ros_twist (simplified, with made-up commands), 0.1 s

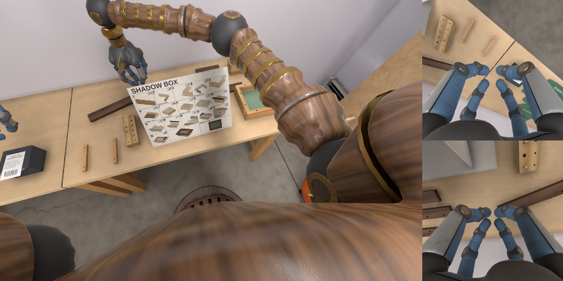R 746 167 178, -1 -1 -100, 78 62 -1, 17, tips 0 -18 179, 18 0 178, 0 18 179, -18 0 179. L 474 520 339, 0 0 -100, -99 15 0, 28, tips 0 23 179, 23 0 178, 0 -24 179, -24 0 179. Base. Camera 95 -12 746, 41 -11 -91, -26 -97 0

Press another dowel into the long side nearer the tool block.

right_twist: {linear: {x: -0.112, y: 0.201, z: -0.064}, angular: {x: -0.02, y: 0.00, z: 0.20}}
right_gripper: {position: 0.016}
right_thumb: {thumb_x: 0.000, thumb_y: 0.000, thumb_z: 0.000}
right_index: {index_x: 0.000, index_y: 0.000, index_z: 0.000}
right_middle: {middle_x: 0.000, middle_y: 0.000, middle_z: 0.000}
right_ring: {ring_x: 0.000, ring_y: 0.000, ring_z: 0.000}
left_twist: {linear: {x: 0.000, y: 0.000, z: 0.000}, angular: {x: 0.00, y: 0.00, z: 0.00}}
left_gripper: {position: 0.027}
left_thumb: {thumb_x: 0.000, thumb_y: 0.000, thumb_z: 0.000}
left_index: {index_x: 0.000, index_y: 0.000, index_z: 0.000}
left_middle: {middle_x: 0.000, middle_y: 0.000, middle_z: 0.000}
left_ring: {ring_x: 0.000, ring_y: 0.000, ring_z: 0.000}
cmd_vel: {linear: {x: 0.000, y: 0.000}, angular: {z: 0.00}}
